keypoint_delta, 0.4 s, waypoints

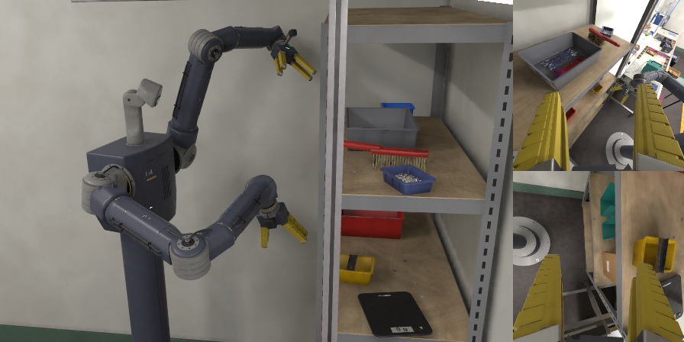R 79 818 1631, 33 90 27, 92 -26 -28, 110. L 147 315 1991, 35 48 -80, -83 -23 -50, 110. Camera 1889, -1 33 94, 100 2 0

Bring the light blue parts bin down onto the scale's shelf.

R502501500498499501498500501 L585514480587529517513535603
